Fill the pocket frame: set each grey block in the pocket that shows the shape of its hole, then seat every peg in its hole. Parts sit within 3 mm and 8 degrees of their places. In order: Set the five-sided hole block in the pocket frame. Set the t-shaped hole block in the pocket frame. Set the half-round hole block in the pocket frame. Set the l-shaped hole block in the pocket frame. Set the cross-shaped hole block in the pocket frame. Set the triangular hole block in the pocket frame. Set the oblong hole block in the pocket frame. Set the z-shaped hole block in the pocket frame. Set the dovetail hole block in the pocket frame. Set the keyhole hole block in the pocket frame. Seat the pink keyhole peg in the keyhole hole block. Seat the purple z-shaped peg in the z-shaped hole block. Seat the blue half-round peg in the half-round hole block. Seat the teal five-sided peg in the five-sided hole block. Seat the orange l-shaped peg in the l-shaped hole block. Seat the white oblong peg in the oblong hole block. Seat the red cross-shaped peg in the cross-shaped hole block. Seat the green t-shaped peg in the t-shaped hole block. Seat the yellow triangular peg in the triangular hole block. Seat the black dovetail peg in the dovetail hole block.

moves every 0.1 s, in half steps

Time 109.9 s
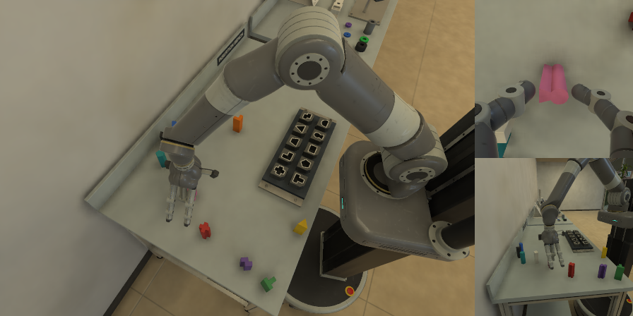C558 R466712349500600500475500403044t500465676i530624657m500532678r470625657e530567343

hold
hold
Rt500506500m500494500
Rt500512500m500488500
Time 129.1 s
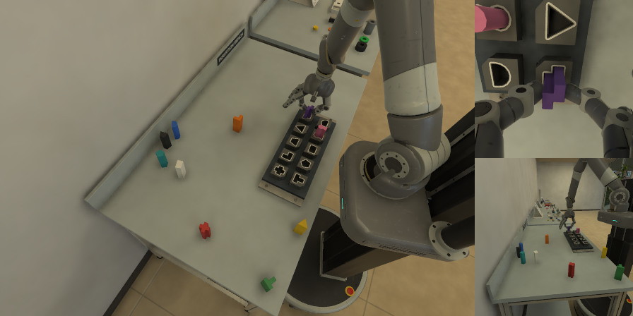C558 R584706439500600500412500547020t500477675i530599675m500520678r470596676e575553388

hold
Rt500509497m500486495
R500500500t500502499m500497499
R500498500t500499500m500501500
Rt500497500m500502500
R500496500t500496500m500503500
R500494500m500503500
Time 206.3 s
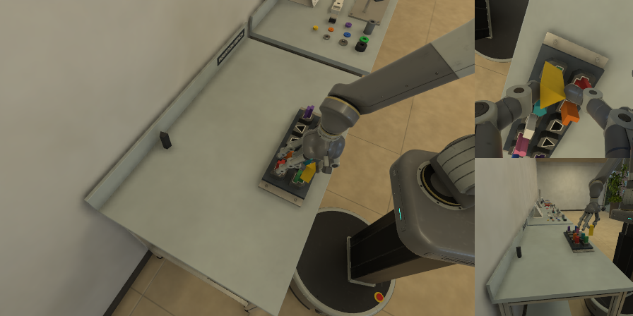C558 R564679356499600499401500517024t500475675i530599675m500522677r470597675e619534327

R513496618502516499500
R516500619501516497500
R517500616502516499500e453516524
R517500615502516499500e454518528
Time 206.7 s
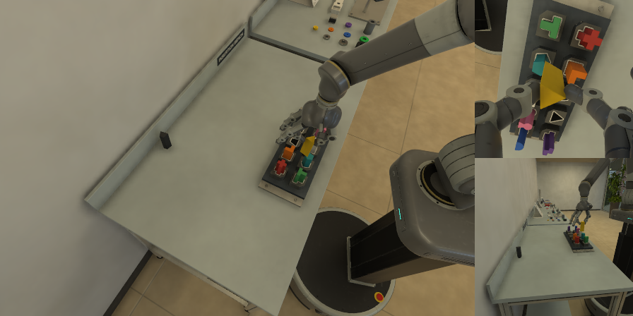C558 R567679382500600499404500529024t500475675i530598676m500522677r470595676e610536332

R518500612502516499500
R519500614502516499500
R518506612502516499500
R517536602502514499500
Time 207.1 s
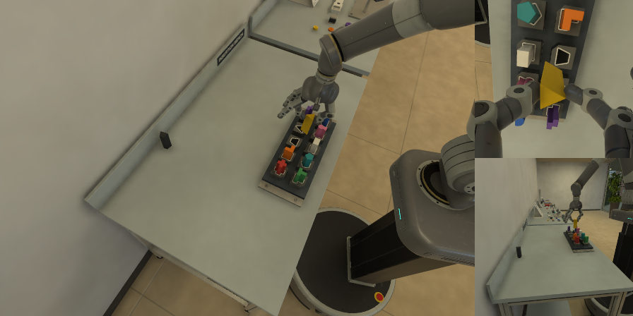C558 R571679407500600499408501540024t500475675i530598676m500522677r470595676e601542343

R514566586503512501500
R510576562503510501500
R506568538503506501500
R502540514
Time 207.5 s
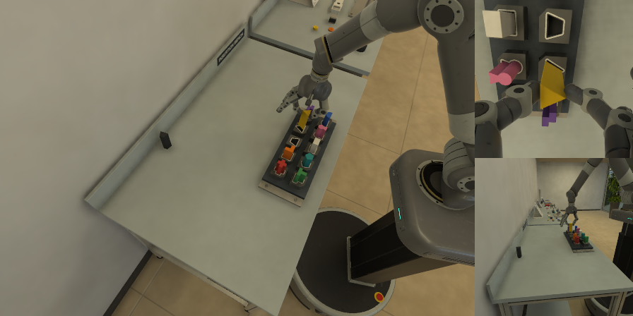C558 R573694422501600499412501547024t500475675i530598676m500522677r470595676e590553357

hold
hold
hold
R500500500
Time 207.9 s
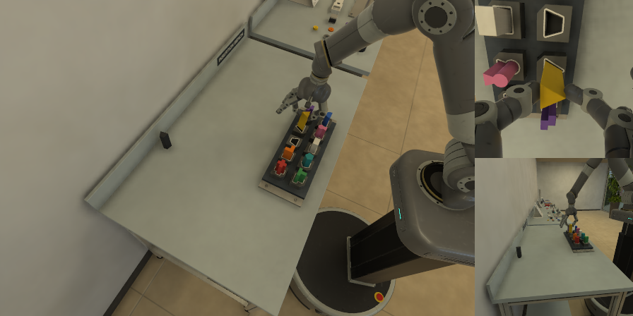C558 R573696422500600500412500547024t500475675i530598676m500522677r470595676e589553358

R501504504500502500500
R502506506502504499500
R501508504
R501510502
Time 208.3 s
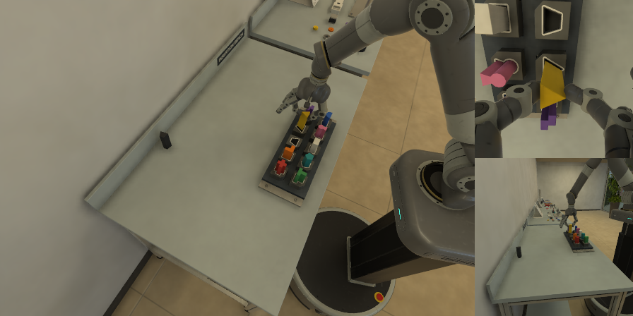C558 R574697423500600501413500549024t500475675i530598676m500522677r470595676e589554359

R502512499
R500510500
R500510500
R500510500
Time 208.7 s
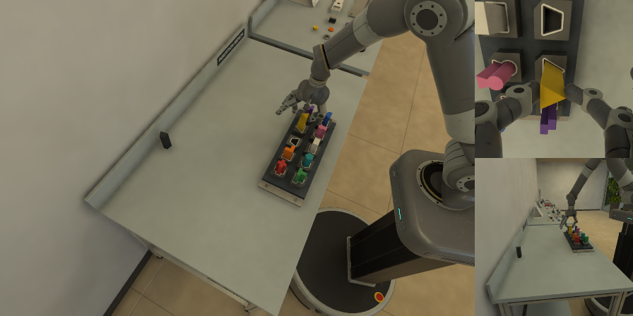C558 R574700423500600501413500549024t500475675i530598676m500522677r470595676e588555360

R500512500
R500512500
R500510500
R500510500
